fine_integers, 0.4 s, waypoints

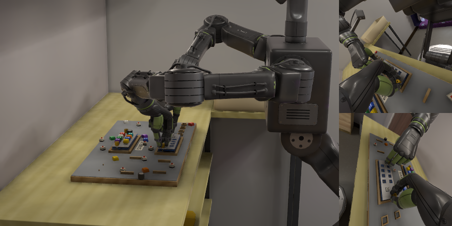R 403 -67 53, -2 -1 -100, 59 81 -2, 3, tips 14 38 124, 23 52 125, 6 59 126, -9 40 63, -21 40 57. L 411 70 54, 0 0 -100, 49 87 0, 3, tips 16 -37 124, 23 -58 126, 6 -51 124, -10 -40 62, -21 -40 56. Base. Camera 175 1693 581, 13 -96 -26, -99 -13 0
40278,-6715,5334,-9749,-29734,184,264,1417,3815,12421,2324,5218,12456,598,5940,12595,-949,4045,6301,-2091,3999,5690,41078,6953,5446,7999,30379,3,285,1621,-3665,12423,2346,-5807,12593,566,-5093,12374,-989,-4004,6204,-2111,-3972,5588,0,0,0

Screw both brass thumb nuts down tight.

40350,-6689,5193,-18521,-25178,127,0,1803,5903,11580,2140,4557,12142,511,4462,11909,-1045,4047,5826,-2082,4016,5414,40955,6737,5388,16903,26512,-66,0,1689,-5842,11495,2084,-4325,11974,571,-4744,12202,-982,-4109,5752,-2097,-4048,5244,-8,-10,-4
